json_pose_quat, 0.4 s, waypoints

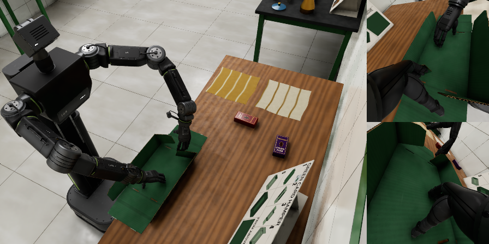R 527 -27 815, 0 -1 -100, 50 86 -1, 81, tips 13 -10 103, 17 89 104, 3 90 105, -10 90 102, -23 87 86. L 529 196 884, -48 1 -88, -65 67 36, 81, tips 12 11 103, 18 -88 105, 3 -89 105, -10 -90 102, -23 -88 86. Base. Camera 1102 -529 2075, -38 54 -75, 85 52 -7
{"right": {"position": [0.527, -0.027, 0.815], "rotation": [0.001, 0.261, 0.965, -0.004], "gripper": 0.081, "thumb": [0.013, -0.010, 0.103], "index": [0.017, 0.089, 0.104], "middle": [0.003, 0.090, 0.105], "ring": [-0.010, 0.090, 0.102], "little": [-0.023, 0.087, 0.086]}, "left": {"position": [0.529, 0.196, 0.884], "rotation": [0.223, 0.394, -0.885, -0.103], "gripper": 0.081, "thumb": [0.012, 0.011, 0.103], "index": [0.018, -0.088, 0.105], "middle": [0.003, -0.089, 0.105], "ring": [-0.010, -0.090, 0.102], "little": [-0.023, -0.088, 0.086]}, "base": [0.000, 0.000, 0.000]}

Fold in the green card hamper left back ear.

{"right": {"position": [0.526, -0.028, 0.811], "rotation": [-0.003, 0.261, 0.965, -0.012], "thumb": [0.013, -0.010, 0.104], "index": [0.017, 0.089, 0.105], "middle": [0.003, 0.091, 0.106], "little": [-0.023, 0.088, 0.086]}, "left": {"position": [0.546, 0.154, 0.877], "rotation": [0.232, 0.315, -0.917, -0.081], "index": [0.018, -0.089, 0.104], "middle": [0.003, -0.090, 0.105], "ring": [-0.011, -0.090, 0.102], "little": [-0.024, -0.088, 0.085]}}
